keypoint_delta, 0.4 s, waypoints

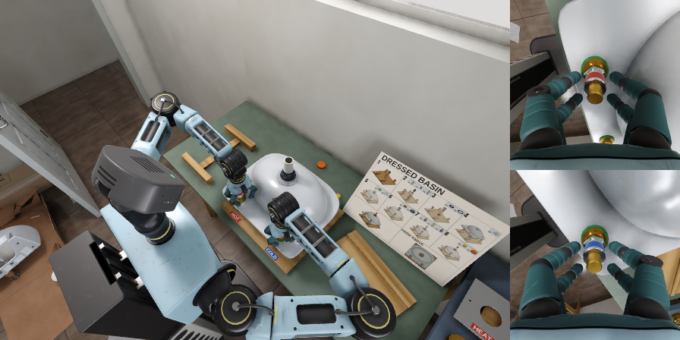R 32 856 327, 0 100 0, 97 0 24, 38, tips 19 -27 131, 19 27 131, -19 27 131, -19 -27 131. L -113 857 493, 0 100 0, 84 0 55, 38, tips 19 27 131, 19 -27 131, -19 -27 131, -19 27 131. Base. Camera 1013, -6 81 58, 100 7 0

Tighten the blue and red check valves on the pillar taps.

R514500514543500461455500536t500499500i500500500m500500500r500500500 L509499518445501520555501477t500500500i500500500m500501499r500500500 B500500500
